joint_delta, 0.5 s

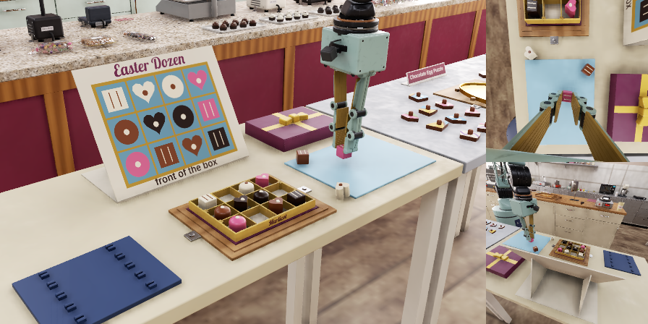R joints 37 35 106 0 39 -28, 627 -441 61, 0 0 -100, -15 -99 0, 25. Torso joints 41. Base. Camera 1464 247 503, -56 -71 -42, -78 62 0

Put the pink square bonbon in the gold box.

R451533383499587512499 B500500500
